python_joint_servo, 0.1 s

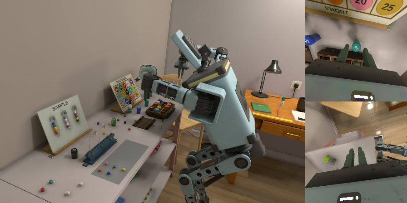R joints 38 113 7 121 115 -88 122, 380 -424 183, 1 -1 -100, -100 2 -1, 13. L joints 130 -6 -95 67 -83 88 69, 531 -93 66, 0 1 -100, -5 -100 -1, 42. Torso joints 301. Base. Camera -43 1348 677, 32 -87 -38, -92 -37 8
right.servo_j([0.665, 1.966, 0.126, 2.110, 2.003, -1.535, 2.130])
right.gripper.move(0.013)
left.servo_j([2.261, -0.102, -1.659, 1.163, -1.443, 1.527, 1.205])
left.gripper.move(0.042)
torso.move(0.301)
base.move(0.000, 0.000, 0.000)

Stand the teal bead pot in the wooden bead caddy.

right.servo_j([0.666, 1.965, 0.125, 2.110, 2.003, -1.536, 2.130])
left.servo_j([2.233, -0.099, -1.678, 1.173, -1.463, 1.500, 1.212])
